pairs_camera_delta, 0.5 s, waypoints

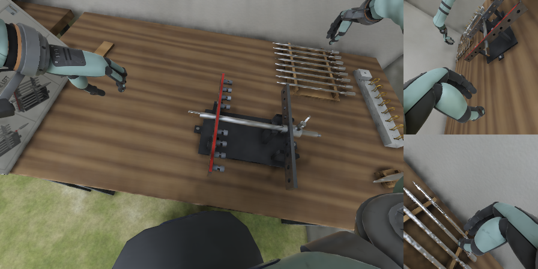R 447 -332 559, 0 39 92, 15 -91 39, 17, tips 13 25 104, 18 54 105, 3 54 105. L -193 -95 341, -7 22 97, -92 37 -15, 26, tips 12 -20 104, 18 -59 105, 3 -59 105. Base. Camera 420, 7 -46 -88

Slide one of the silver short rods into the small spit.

R: position x=-6 y=+28 z=+57 rotation rx=+0.3 ry=+0.2 rz=+0.5 grip=-1 thumb thumb_x=+0 thumb_y=+0 thumb_z=+0 index index_x=+0 index_y=+0 index_z=+0 middle middle_x=+0 middle_y=+0 middle_z=+0 | L: position x=-12 y=-12 z=+12 rotation rx=+8.0 ry=+5.0 rz=-4.7 grip=+1 thumb thumb_x=+0 thumb_y=-1 thumb_z=+0 middle middle_x=+0 middle_y=+0 middle_z=+0 | base forward=+0 left=+0 turn_left=+0.0
